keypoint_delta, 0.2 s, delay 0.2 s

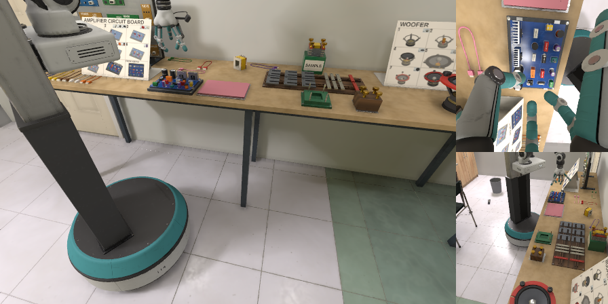R -267 275 1106, 0 100 0, -89 0 -45, 43, tips 0 -30 146, 112 -37 130, 17 24 146, -17 24 146, -112 -37 130. Base. Camera 1239, 0 63 78, 100 1 0

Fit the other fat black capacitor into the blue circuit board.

R512498490505501501497500497t500500500i500500501m500500500r500500500l500500500
